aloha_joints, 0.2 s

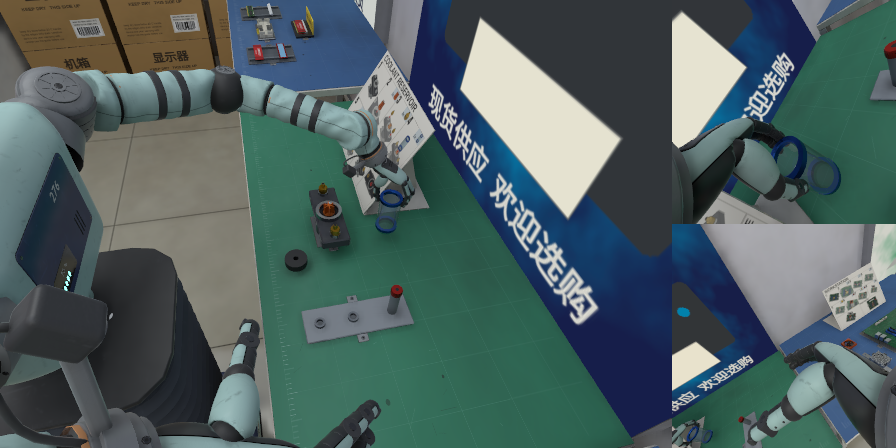R joints -3 93 54 129 -108 91 -89, 363 -304 528, 44 75 -48, 70 -63 -33, 81, tips 13 -10 103, 18 89 104, 3 90 105. L joints 66 47 -66 63 89 -49 19, 648 231 133, 1 0 -100, -92 40 0, 47, tips 13 -10 104, 20 -71 105, 5 -70 105. Torso joints 312. Base. Camera 352 -412 801, 17 65 -74, 98 -22 3
[1.157, 0.817, -1.150, 1.091, 1.545, -0.857, 0.336, 0.59, 0.013, -0.010, 0.104, 0.020, -0.071, 0.105, 0.005, -0.070, 0.105, -0.059, 1.616, 0.950, 2.250, -1.894, 1.582, -1.560, 1.00, 0.013, -0.010, 0.103, 0.018, 0.089, 0.104, 0.003, 0.090, 0.105, 0.312, 0.000, 0.000, 0.000]

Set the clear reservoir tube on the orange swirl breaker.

[1.200, 0.926, -1.187, 1.296, 1.419, -0.952, 0.719, 0.40, 0.014, -0.025, 0.102, 0.019, -0.063, 0.104, 0.005, -0.064, 0.104, -0.060, 1.615, 0.950, 2.252, -1.895, 1.582, -1.560, 1.00, 0.013, -0.010, 0.103, 0.018, 0.089, 0.104, 0.003, 0.090, 0.105, 0.313, 0.000, 0.000, 0.000]
